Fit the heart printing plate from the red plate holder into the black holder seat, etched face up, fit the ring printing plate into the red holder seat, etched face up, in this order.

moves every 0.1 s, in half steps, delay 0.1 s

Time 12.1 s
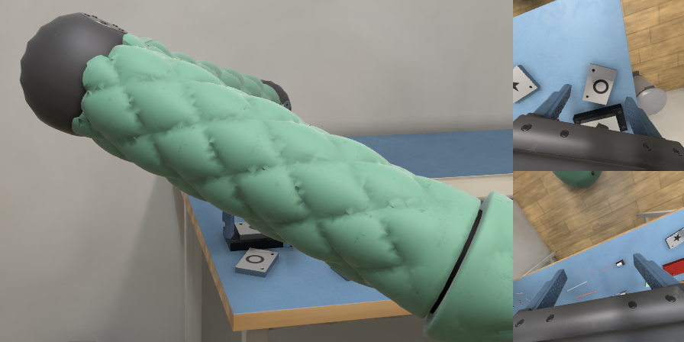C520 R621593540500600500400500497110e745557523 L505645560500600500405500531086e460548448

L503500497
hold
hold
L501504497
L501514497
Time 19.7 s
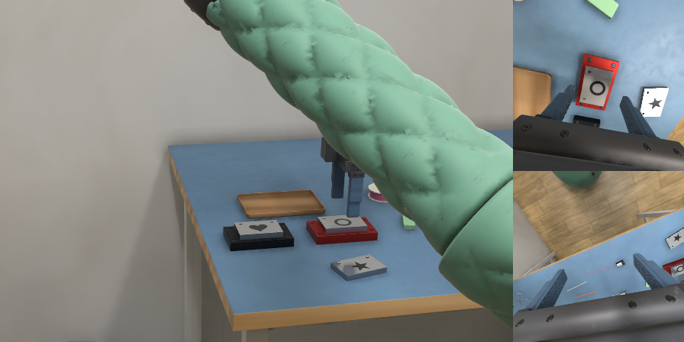C520 R621593540500600500400500497110e744557523 L542638589499600500522500402074e495529485

L512412476
L512422480500500500500
L507444486
L505462490
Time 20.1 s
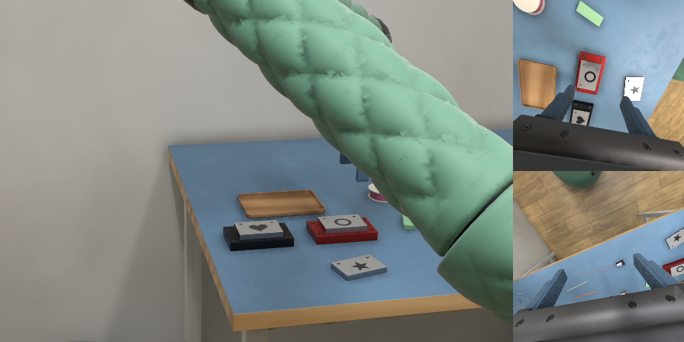C520 R621593540500600500400500497110e744557523 L545621584499600500522500402074e492523477

L502480495
hold
hold
hold
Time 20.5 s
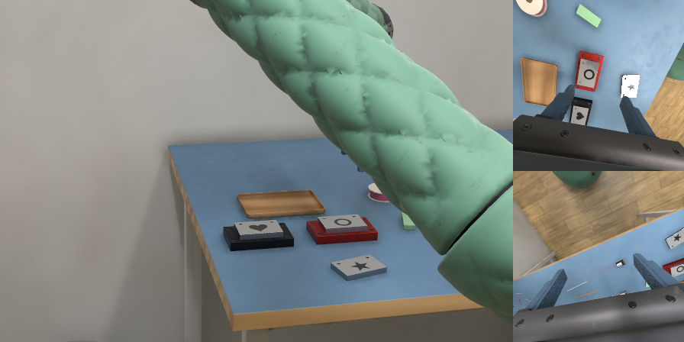C520 R621593540500600500400500497110e744557523 L545618584500600500522500402074e491521475

hold
hold
hold
hold
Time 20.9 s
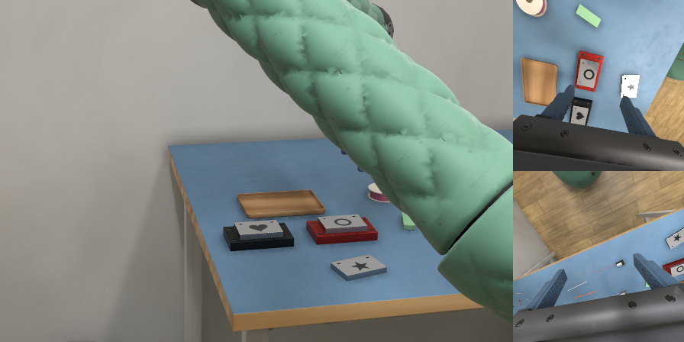C520 R621593540500600500400500497110e744557523 L545618584499600500522500402074e491521475

hold
hold
hold
hold
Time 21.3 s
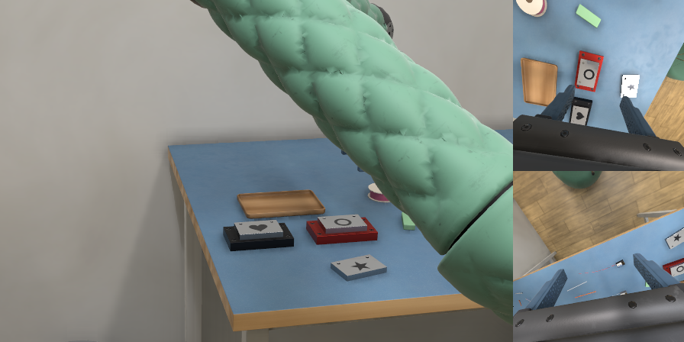C520 R621593540500600500400500497110e744557523 L545618584499600500522500402074e491521475

done
